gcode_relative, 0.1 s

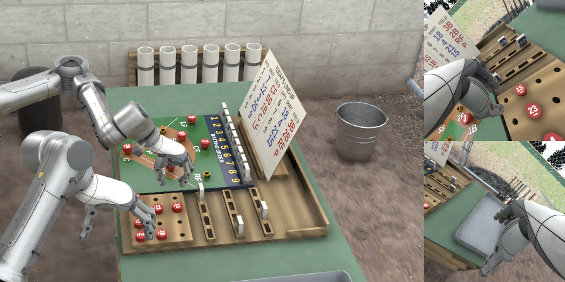R 494 -302 1190, 0 0 -100, 100 0 0, 104, tips 9 -10 133, 25 112 135, 7 113 135, -11 113 131. L 667 142 940, -1 0 -100, -100 -1 1, 36, tips 14 -25 134, 26 -76 136, 7 -77 136, -11 -44 71. Base. Camera 474 -1216 2039, 18 80 -57, 98 -18 5

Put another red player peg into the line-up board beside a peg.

T2 G91 G1 X-6.7 Y-21.9 Z-0.4 A0.0 B-0.3 C0.0 S35.4
